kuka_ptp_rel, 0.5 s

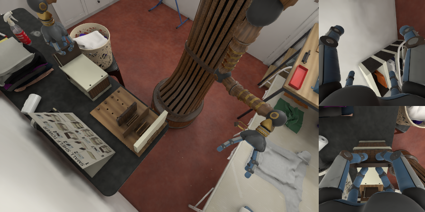R joints 52 78 -95 68 81 -81 -130, 786 -469 1005, 0 1 -100, -85 53 1, 42, tips 0 -31 179, 30 -1 179, 0 31 179, -31 0 179. L joints 26 -8 50 123 54 -86 -21, 380 663 1000, 81 14 -57, -40 -59 -71, 195, tips 0 110 179, 110 0 179, 0 -110 179, -110 0 179. Torso joints 478. Base. Camera 823 462 1803, -34 -29 -90, -80 60 10

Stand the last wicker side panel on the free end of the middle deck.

R: PTP_REL {A1 6.66, A2 0.85, A3 0.60, A4 17.36, A5 -3.10, A6 3.35, A7 10.61}
R: GRIP(41.4)
R: SET_ring({ring_x 1.0, ring_y 0.2, ring_z 0.0})
L: PTP_REL {A1 0.01, A2 0.04, A3 0.05, A4 0.04, A5 0.02, A6 -0.09, A7 0.02}
